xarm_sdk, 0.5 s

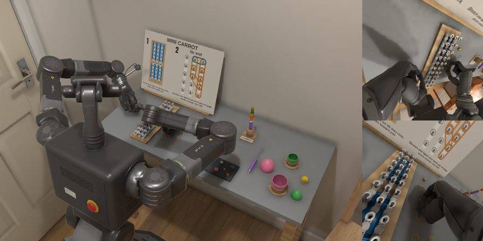R 478 13 2, 4 -1 -100, 98 -18 4, 0, tips 18 43 107, 19 53 108, 7 45 64, -10 43 57, -22 42 52. L 464 186 73, -55 -84 -5, -14 3 99, 0, tips 17 -40 106, 19 -52 107, 6 -44 68, -10 -42 60, -22 -40 55. Base. Camera -419 -680 1132, 59 42 -69, 54 -84 -5
right.set_servo_cartesian([477.8, 12.6, 1.8, 177.9, 0.0, 79.6])
right.set_gripper_position(0)
right.move_thumb(17.9, 42.6, 106.7)
right.move_index(19.1, 53.0, 107.9)
right.move_middle(6.8, 44.7, 63.5)
right.move_ring(-9.8, 42.7, 56.8)
right.move_little(-21.8, 41.6, 51.7)
left.set_servo_cartesian([464.2, 185.9, 72.9, 92.9, -7.6, -33.6])
left.set_gripper_position(0)
left.move_thumb(17.2, -39.8, 105.9)
left.move_index(19.3, -51.7, 107.3)
left.move_middle(6.3, -44.0, 67.6)
left.move_ring(-10.1, -41.5, 60.2)
left.move_little(-21.7, -40.1, 54.7)
base.move(0.0, 0.0, 0.0)

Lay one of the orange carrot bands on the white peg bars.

right.set_servo_cartesian([477.3, 13.3, 7.7, 177.9, 0.0, 79.6])
right.move_thumb(17.7, 45.4, 105.6)
right.move_index(18.9, 51.1, 107.2)
right.move_middle(6.8, 43.8, 68.4)
right.move_ring(-10.0, 40.9, 60.5)
right.move_little(-21.2, 39.9, 54.9)
left.set_servo_cartesian([464.2, 186.0, 72.8, 92.9, -7.6, -33.6])
left.move_thumb(17.4, -41.3, 105.2)
left.move_index(19.5, -50.4, 106.4)
left.move_middle(6.3, -44.1, 67.7)
left.move_ring(-10.2, -41.8, 60.6)
left.move_little(-20.8, -39.9, 54.1)
base.move(0.0, -0.2, 0.0)
